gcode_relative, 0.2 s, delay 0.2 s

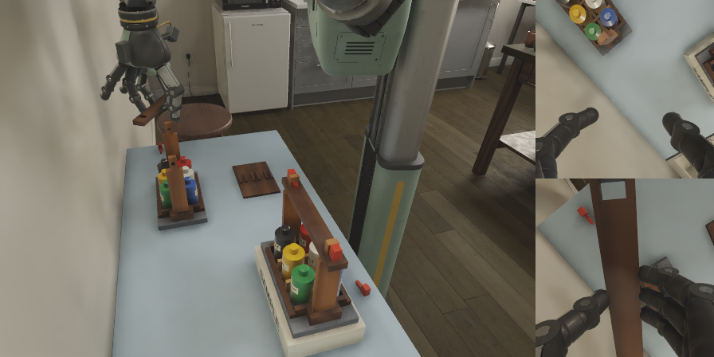R 554 -104 225, -2 1 -100, -97 24 2, 26, tips 0 -23 144, 23 21 146, 0 21 146, -23 21 146. L 453 259 366, 1 -2 -100, -88 47 -2, 62, tips 0 47 145, 23 -100 132, 0 -33 147, -23 -102 129. Base. Camera 240 915 657, 0 -82 -57, -100 0 0

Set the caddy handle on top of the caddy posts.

T1 G91 G1 X1.2 Y14.9 Z5.3 A-0.1 B0.0 C2.5 S11.6
T2 G91 G1 X0.1 Y0.5 Z-0.1 A0.0 B0.0 C0.0 S38.0
T2 M100 (thumb) 0.0 -6.4 0.0
T2 M100 (middle) 0.0 2.5 0.1
